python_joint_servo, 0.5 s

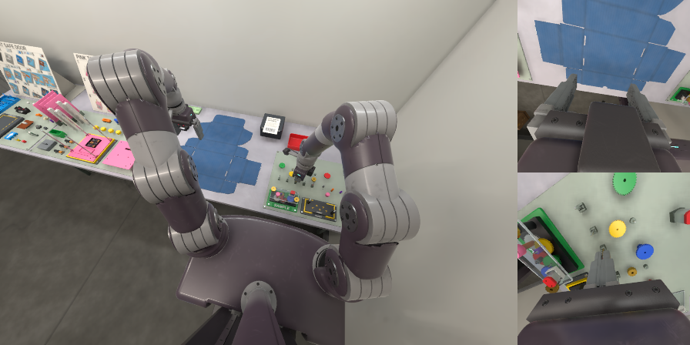R joints -19 32 24 102 0 23 124, 409 -69 50, -1 0 -100, 96 -27 -1, 2. L joints 33 27 6 95 0 53 -33, 417 417 212, 0 0 -100, 0 -100 0, 94. Torso joints 698. Base. Camera 7 18 753, 48 12 -87, 24 -97 0
right.servo_j([-0.328, 0.559, 0.420, 1.776, 0.003, 0.396, 2.166])
right.gripper.move(0.002)
left.servo_j([0.570, 0.466, 0.105, 1.654, 0.001, 0.918, -0.570])
left.gripper.move(0.094)
torso.move(0.698)
base.move(0.000, 0.000, 0.000)

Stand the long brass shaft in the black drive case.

right.servo_j([-0.322, 0.442, 0.388, 1.841, 0.003, 0.478, 2.160])
right.gripper.move(0.000)
left.servo_j([0.570, 0.464, 0.105, 1.656, 0.001, 0.917, -0.571])
base.move(0.000, 0.000, 0.001)
